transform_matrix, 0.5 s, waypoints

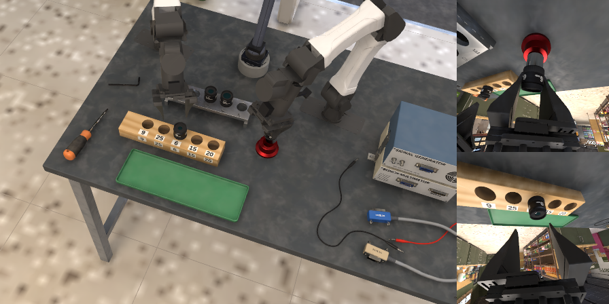R 372 -83 115, 46 32 -83, -58 81 0, 60. L 277 169 91, 34 -19 -92, 50 86 0, 37. Camera 1073 329 1181, -52 -18 -84, -43 90 8
right matrix: -0.673 -0.582 0.456 0.372 -0.483 0.813 0.325 -0.083 -0.560 -0.002 -0.829 0.115; gripper: 0.060
left matrix: -0.796 0.502 0.337 0.277 0.463 0.865 -0.194 0.169 -0.389 0.002 -0.921 0.091; gripper: 0.037

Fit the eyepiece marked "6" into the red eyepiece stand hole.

right matrix: -0.675 -0.581 0.456 0.371 -0.482 0.814 0.323 -0.084 -0.559 -0.002 -0.829 0.115
left matrix: -0.796 0.502 0.337 0.280 0.463 0.865 -0.194 0.167 -0.389 0.002 -0.921 0.080; gripper: 0.027
